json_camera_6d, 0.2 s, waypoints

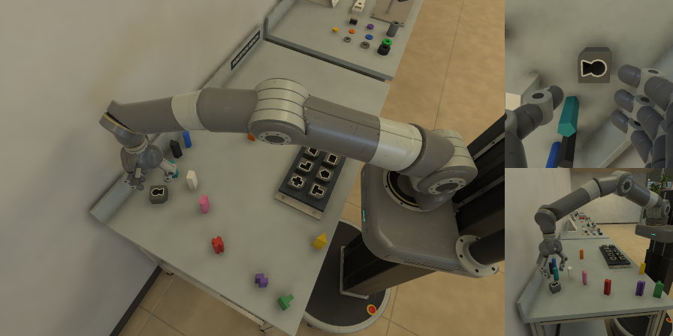R -321 31 911, -3 52 85, -100 1 -4, 58, tips 0 -41 176, 30 40 178, 0 40 178, -30 39 178. Base. Camera 927, 3 -52 -85
{"arm": {"position": [-0.321, 0.031, 0.911], "rotation": [0.027, 0.851, -0.524, -0.999, 0.006, -0.043], "gripper": 0.058, "thumb": [0.000, -0.041, 0.176], "index": [0.030, 0.040, 0.178], "middle": [0.000, 0.040, 0.178], "ring": [-0.030, 0.039, 0.178]}, "base": [0.000, 0.000, 0.000]}

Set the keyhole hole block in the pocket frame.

{"arm": {"position": [-0.322, 0.033, 0.910], "rotation": [0.027, 0.853, -0.521, -0.999, 0.007, -0.041], "gripper": 0.058, "thumb": [0.000, -0.041, 0.176], "index": [0.030, 0.040, 0.178], "middle": [0.000, 0.040, 0.178], "ring": [-0.030, 0.039, 0.178]}, "base": [0.000, 0.000, 0.001]}
